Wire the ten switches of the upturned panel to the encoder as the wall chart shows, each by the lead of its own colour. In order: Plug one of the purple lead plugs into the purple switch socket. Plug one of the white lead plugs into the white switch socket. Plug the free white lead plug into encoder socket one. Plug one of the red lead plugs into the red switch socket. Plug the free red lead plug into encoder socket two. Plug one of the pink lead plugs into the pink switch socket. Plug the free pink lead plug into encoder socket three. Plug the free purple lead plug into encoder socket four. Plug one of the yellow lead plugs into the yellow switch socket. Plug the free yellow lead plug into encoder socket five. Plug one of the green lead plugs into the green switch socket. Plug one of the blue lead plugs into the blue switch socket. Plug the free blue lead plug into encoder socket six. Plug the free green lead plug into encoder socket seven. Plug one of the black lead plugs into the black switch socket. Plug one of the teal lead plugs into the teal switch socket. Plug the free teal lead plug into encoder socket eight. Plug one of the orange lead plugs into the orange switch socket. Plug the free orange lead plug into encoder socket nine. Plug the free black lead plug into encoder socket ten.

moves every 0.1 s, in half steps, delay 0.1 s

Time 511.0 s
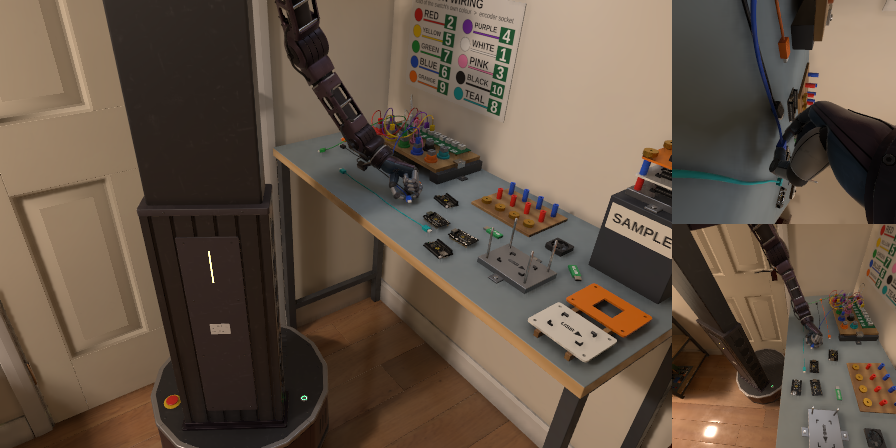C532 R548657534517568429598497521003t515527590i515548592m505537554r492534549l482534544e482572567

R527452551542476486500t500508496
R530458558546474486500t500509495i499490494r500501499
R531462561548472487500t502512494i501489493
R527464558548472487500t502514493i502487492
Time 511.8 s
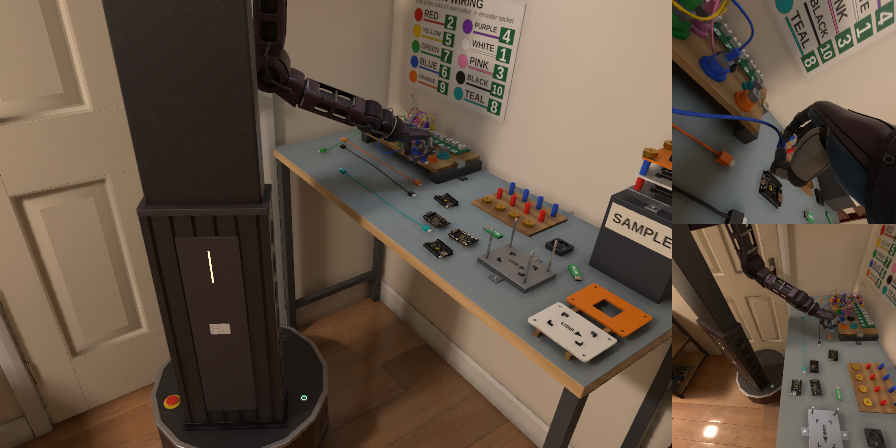C532 R559640558543590492584464541003t514527590i516548592m505538553r492536547l482535543e462580544

R520438548549472510500e553502376
R522434552546472518500e575492379
R526430557543474526500e593484404
R531424566536476533500e601482444
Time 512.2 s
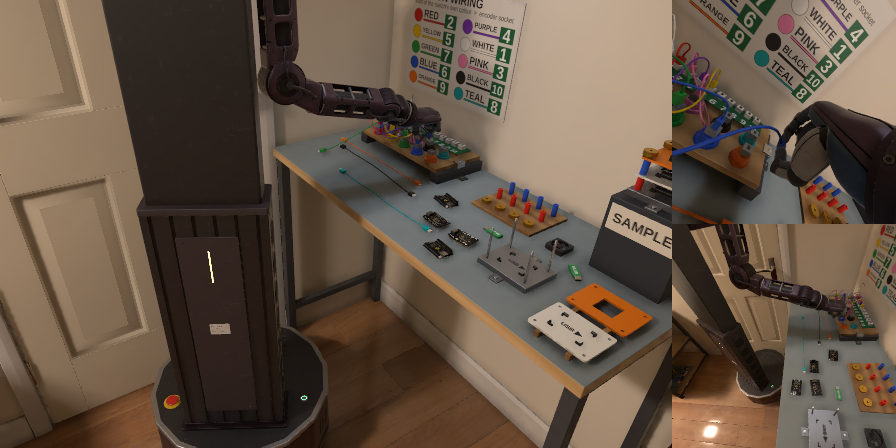C532 R563628570532590529580458543003t515528590i516548592m505538553r492536547l482535543e471580522

R539420579530478541500e606484489
R545420588523480543500e611482527
R551424595519484545500
R547434592513488544500
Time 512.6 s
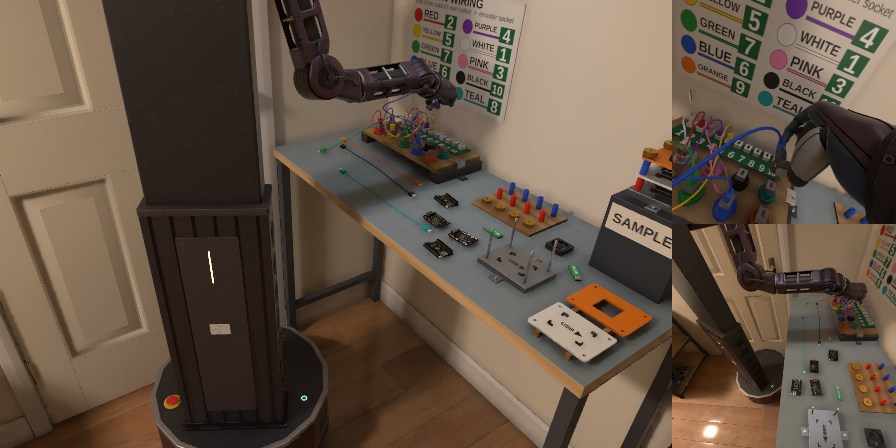C532 R570613587501587549584472547002t515528590i516548592m505538553r492536547l482535543e491577519

R544446587508490540500
R538454578506494536500
R529468567505496531500
R521478557504498525500
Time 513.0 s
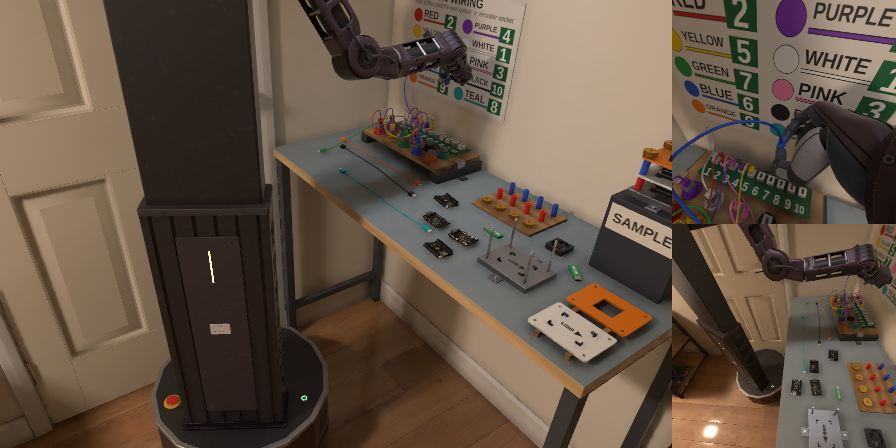C532 R578603604475580554586493551003t515528590i516548592m505538553r492536547l482535543e510570532

R512492545501498516500
R506500533501500506500
R501502520t502514492i502486491
R498500506t502509495i501490494r499501499l500500499
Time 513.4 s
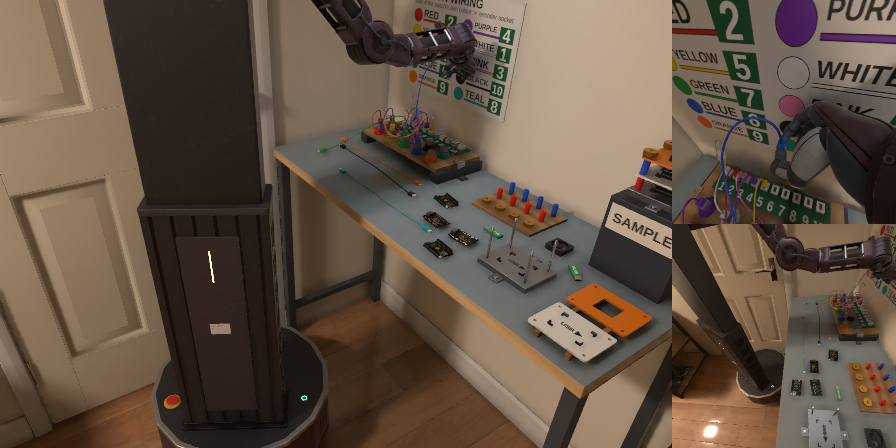C532 R580601613466577555585501552003t515528590i516548592m505538553r492536547l482535543e518564541

Rt502507497i501492496
hold
hold
Ri501493496
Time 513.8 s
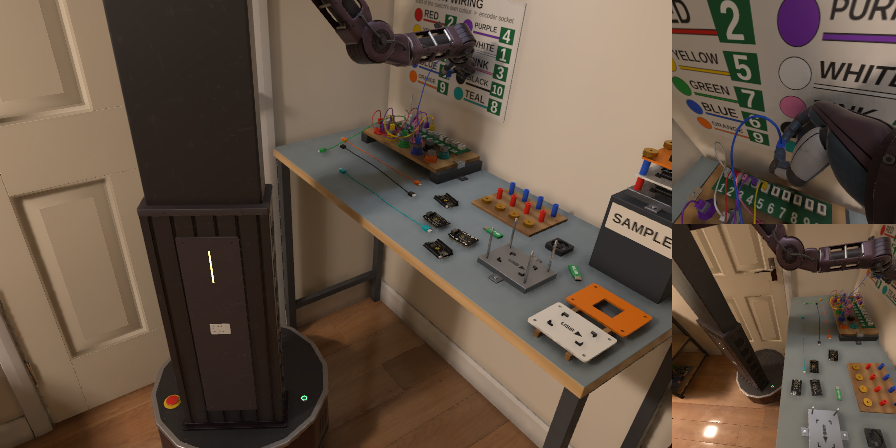C532 R580601613467577555585500552003t516527590i516548592m505538553r491537546l481535542e518564542

R497500500
R497506500e502506504
R497518500e502518504
R497532500e502532504
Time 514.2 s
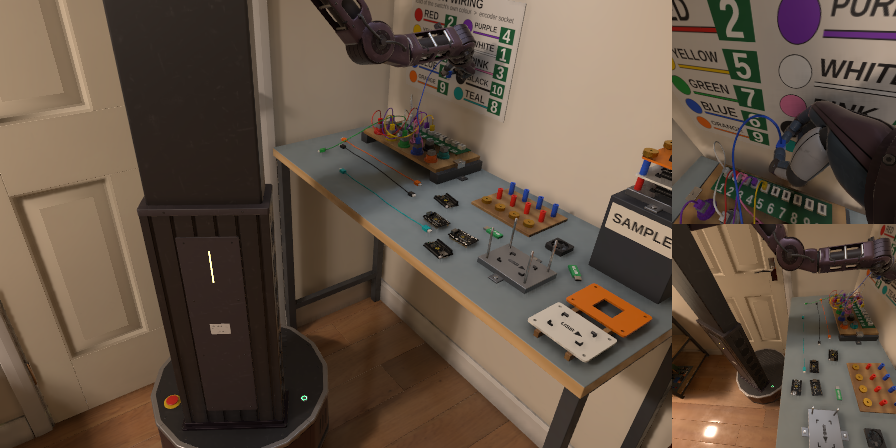C532 R580602613467577555585500552003t516527590i515548592m505538553r491537546l481535542e518565542

R497544500e502540504
R497552500e504542505
R498550499e503540502
R498542499500500500500e503540502
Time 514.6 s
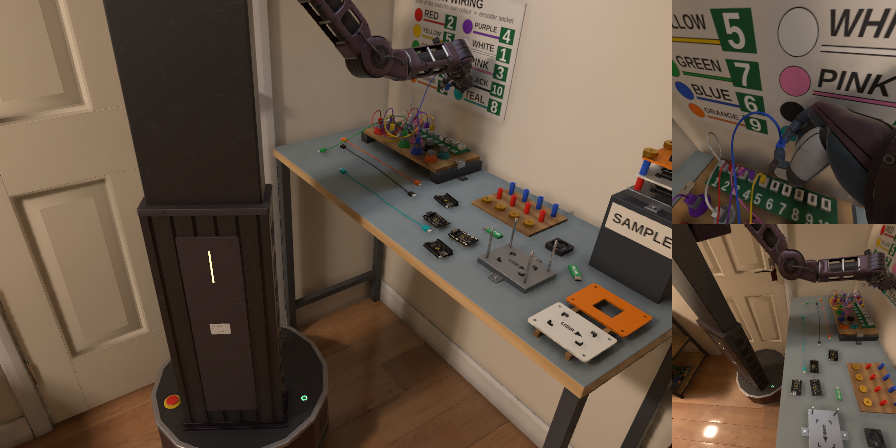C532 R580612613467577555585500552003t516527590i515548592m505538553r491537546l481535542e518572542

R497540500e503540502
R497542500e503540502
R497540500e503540502
R497540500t500508496l500500501e503542502
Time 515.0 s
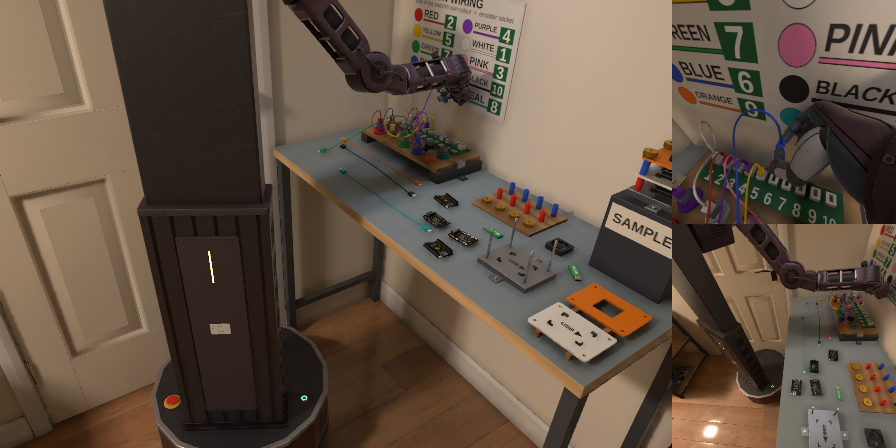C532 R580621613466577555585500552003t516527590i515548592m505538553r491537546l481535542e518581543

R497540500e502542501
R497542500e502542501
R498544499e503542502
R498542499e503542502
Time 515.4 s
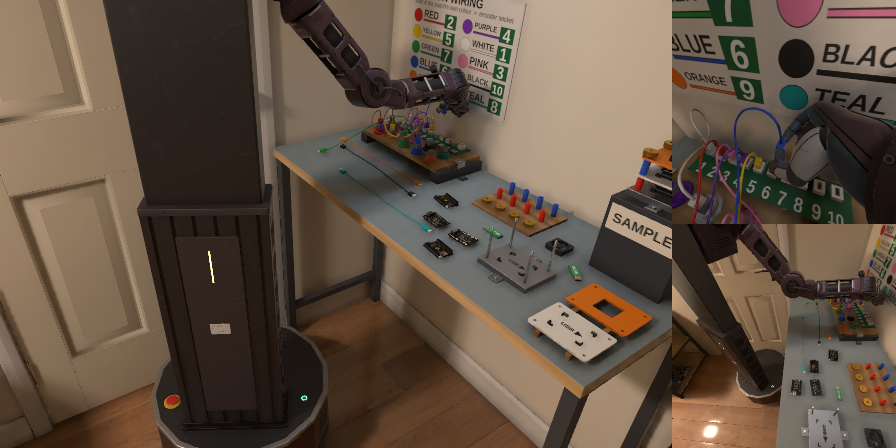C532 R580630613467577555586500552004t516527590i515548592m505538553r491537546l481535543e518590543

R497538500e502542501
R497540500e502542501
R497540500e502542501
R498530499e503542500
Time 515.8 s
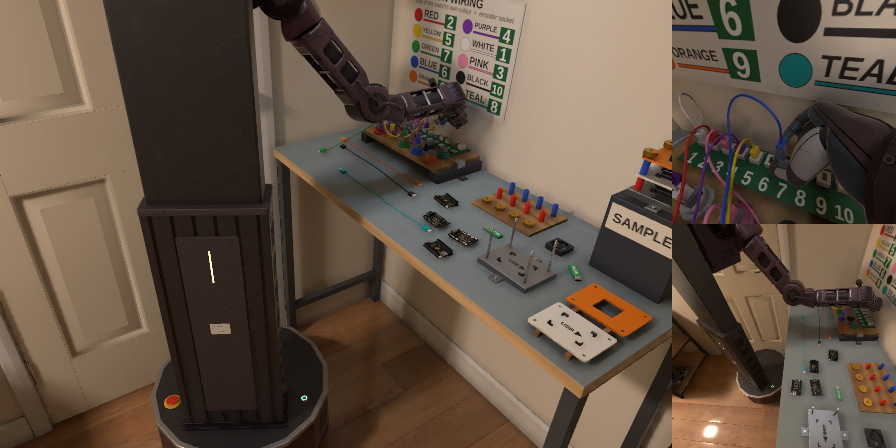C532 R580638613466577555585500552004t516527590i515548592m505538553r491537546l481535543e518598543

R498514499e503526500
Re503508500
hold
hold
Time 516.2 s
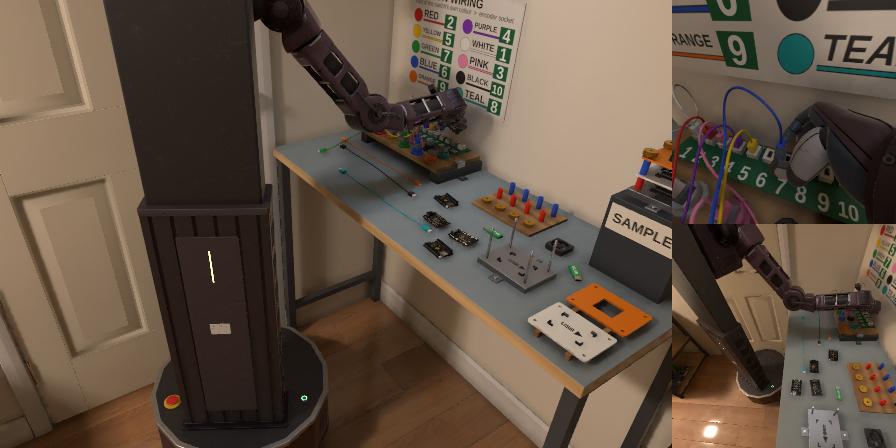C532 R580641613466577555585500552004t516527590i515548592m505538553r491537546l481535543e518604542

R497500500
hold
R497500500
R495506504501498498500
R493510507503498495500
R491508513503498495500
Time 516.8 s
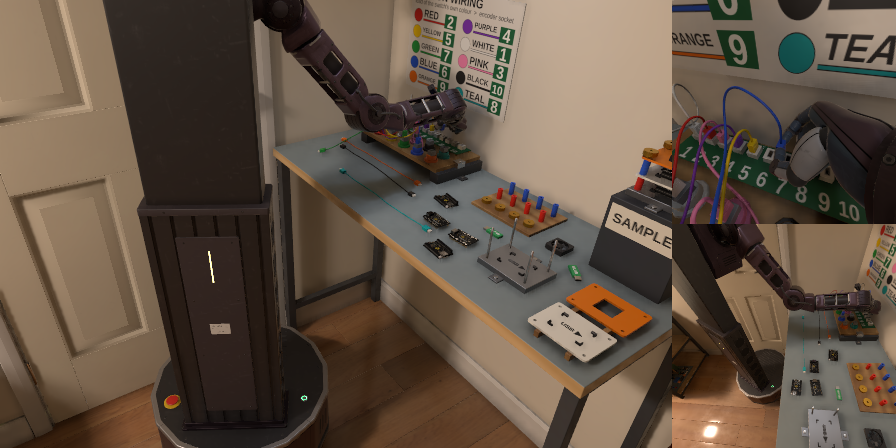C532 R580642613466577555585500552004t516527590i515548592m505538553r491537546l481535543e518604542

R490504517502498497500
R490502517
R492502511
hold
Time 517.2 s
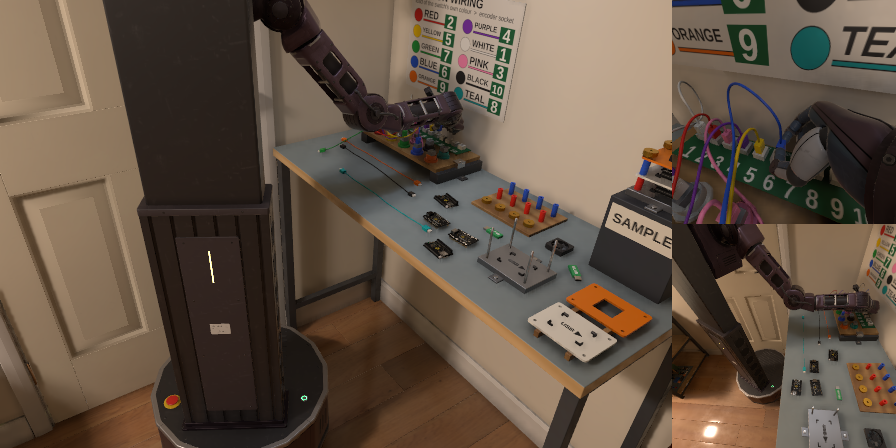C532 R579643616468577556585497553003t516527590i515548592m505538553r491537546l481535543e517604544

hold
hold
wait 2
R496498499t499508496
hold
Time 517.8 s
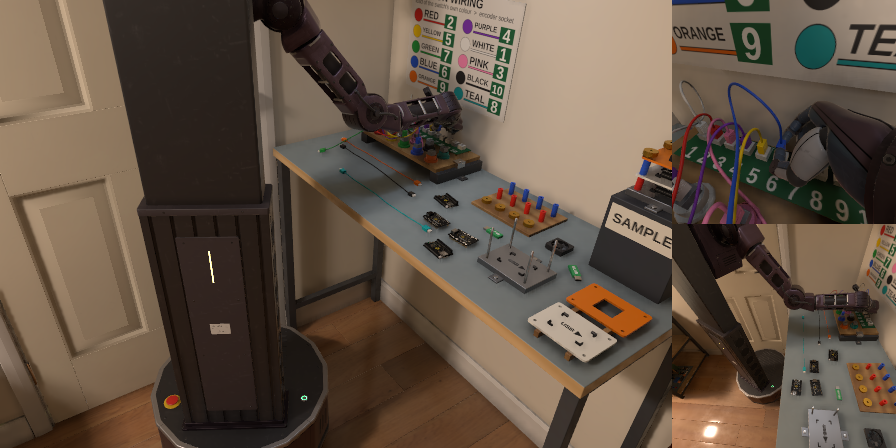C532 R578643617468576556585497553003t515527590i515548592m505538553r491537546l481535543e517605545

hold
hold
hold
hold
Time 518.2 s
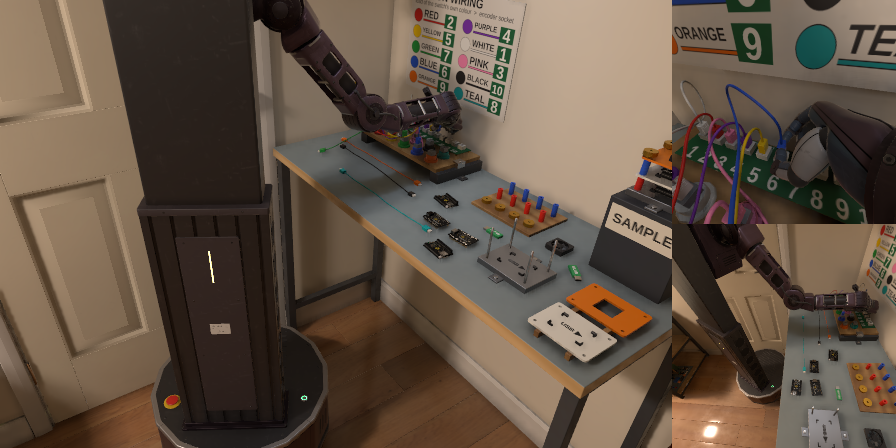C532 R578643617468576556585497553003t514527590i515548592m505538553r491537546l481535543e516605544

R498502499502508501500
R498506499502512504500
Rt501509496i502491495
R497506500499500502500
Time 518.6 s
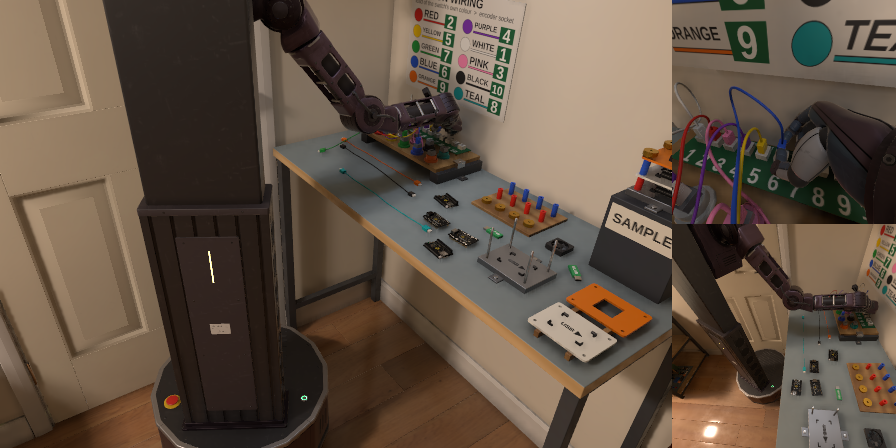C532 R578644617469575558587498549003t514527590i515548592m505538553r491537546l481535543e515606544

R499506502498494499500t502511496i502489494l501500500
R499506502497488498500t501510496i500490494
R498506503495486497500t501512495i501489493
R498508503495488497500t502514493i503487492
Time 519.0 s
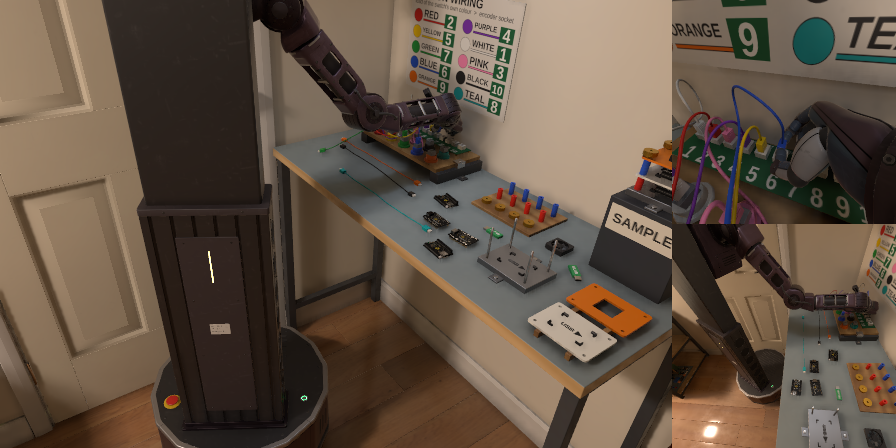C532 R579644617467576555585498553004t515527590i515548592m505538553r491537546l482535543e517604545

R496508502494496498500t501516492i503486491
R495508504t501517491i503484490
R495508504497502498500t501519490i504483488
hold
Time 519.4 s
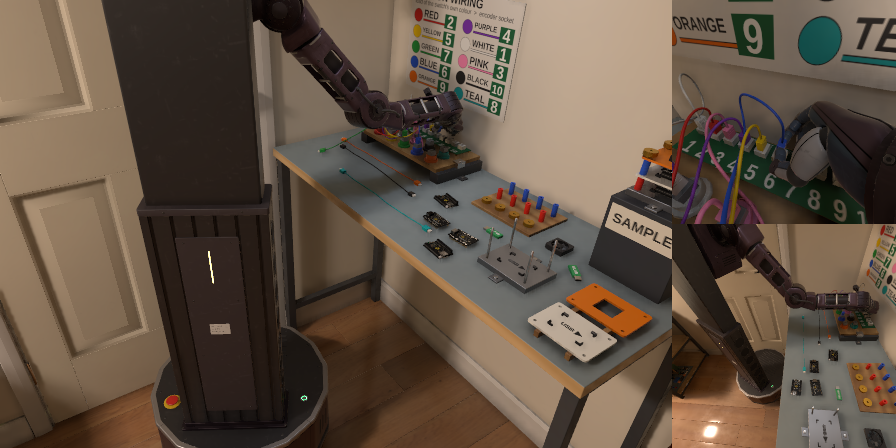C532 R579644617467578552583498556003t515527590i516548592m505538553r491537546l482535543e518603545

hold
R495508504497502498500
R493510503493504495500
R494510505485502490500
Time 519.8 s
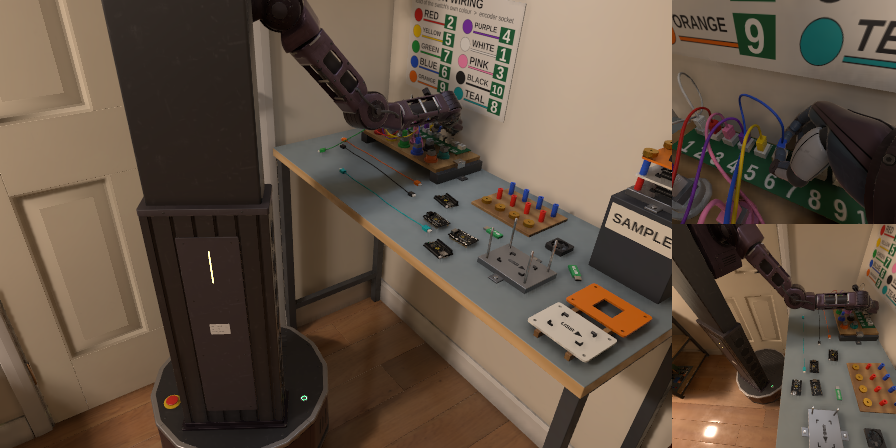C532 R578645617469580552584497554003t515527590i515548592m505538553r491537546l482535543e518604545

R494508505479498485500
R494508505481494489500
R495510504487492494500
R496510502502496504500
